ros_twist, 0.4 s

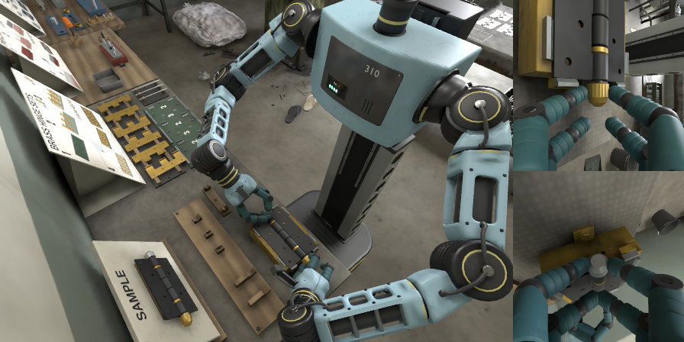R 396 23 880, -30 64 -71, -92 -2 38, 15, tips 19 -16 130, 19 15 130, -19 5 126, -19 -5 126. L 386 205 865, -68 -39 -62, -68 -1 74, 18, tips 19 16 132, 19 -18 132, -19 -16 131, -19 15 131. Base. Camera 652 316 1565, -38 -49 -79, -79 61 1

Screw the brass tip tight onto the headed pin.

right_twist: {linear: {x: 0.002, y: -0.001, z: 0.000}, angular: {x: 0.01, y: 0.09, z: -0.02}}
right_gripper: {position: 0.000}
right_thumb: {thumb_x: 0.000, thumb_y: 0.000, thumb_z: 0.000}
right_index: {index_x: 0.000, index_y: 0.000, index_z: 0.000}
right_middle: {middle_x: 0.000, middle_y: 0.000, middle_z: 0.000}
right_ring: {ring_x: 0.000, ring_y: 0.000, ring_z: 0.000}
left_twist: {linear: {x: 0.001, y: 0.000, z: -0.001}, angular: {x: 0.00, y: -1.00, z: 0.00}}
left_gripper: {position: 0.008}
left_thumb: {thumb_x: -0.002, thumb_y: -0.008, thumb_z: -0.007}
left_index: {index_x: 0.000, index_y: 0.019, index_z: -0.006}
left_middle: {middle_x: 0.000, middle_y: 0.016, middle_z: -0.007}
left_ring: {ring_x: 0.000, ring_y: -0.019, ring_z: -0.008}
cmd_vel: {linear: {x: 0.000, y: 0.000}, angular: {z: 0.000}}
